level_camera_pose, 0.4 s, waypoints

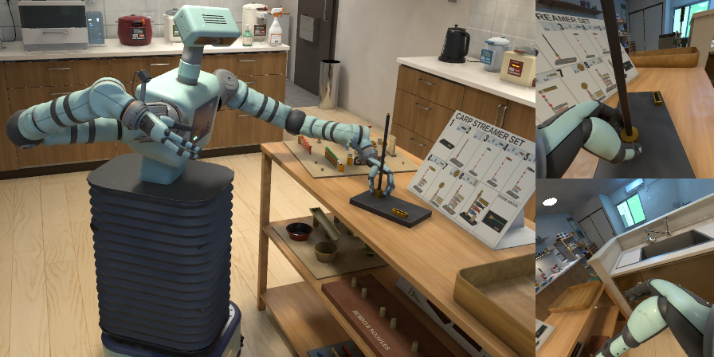R -150 390 1127, 85 39 35, 28 21 -94, 81, tips 13 -10 103, 18 89 104, 3 90 105. L 371 695 1567, -18 81 -56, -96 0 30, 21, tips 16 -23 105, 20 -56 105, 6 -57 104. Base. Camera 732, 1 39 92, 100 -3 0
R462597532585539535528521406081t500500500i500500500m500500500 L593674642482581444404500530021t500500500i500500500m500500500 B500500500

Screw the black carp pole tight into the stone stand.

L592674642515581443403500475027t498503499i500497500m500496500
